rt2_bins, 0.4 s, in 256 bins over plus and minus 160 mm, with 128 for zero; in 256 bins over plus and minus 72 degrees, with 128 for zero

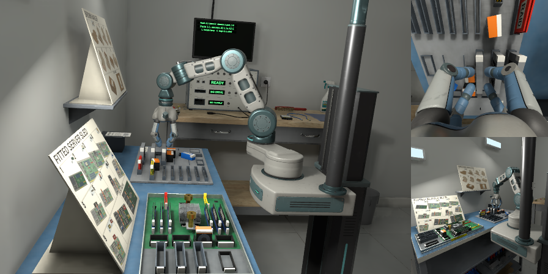R 499 -281 99, 0 0 -100, 70 -71 0, 35, tips 0 -27 158, 27 0 158, 0 27 158, -27 0 157. Base. Camera 513 1277 486, -12 -97 -22, -99 11 7

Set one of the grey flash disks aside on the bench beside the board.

0 128 128 126 128 128 128 199 128 128 128 128 128 128 128 128 128 128 128 128 128 128 128
